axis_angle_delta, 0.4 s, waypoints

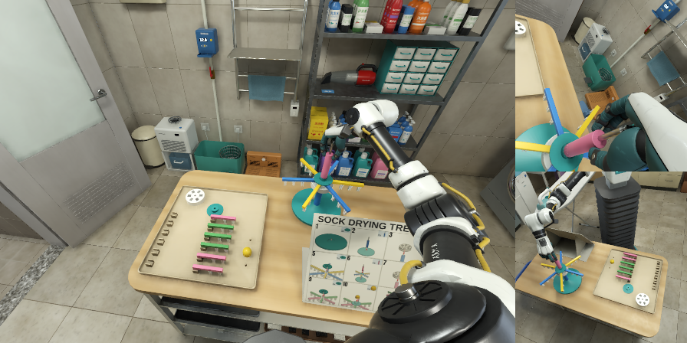R 483 -586 297, -1 0 -100, 100 8 -1, 17, tips 14 31 124, 24 65 125, 6 62 124, -10 40 60, -21 40 55. Base. Head -30 42. Camera 64 -49 790, 64 -37 -67, -50 -87 0

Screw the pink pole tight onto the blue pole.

position: 0.0 0.2 0.0; rotation: -0.01 -0.01 -1.00 43.1; gripper: 0.2; thumb: 0.3 1.3 -0.4; index: -0.2 -0.8 -0.2; middle: 0.0 -0.5 -0.2; ring: 0.0 0.1 -0.4; little: 0.0 0.1 -0.3
base: 0.0 0.0 0.0
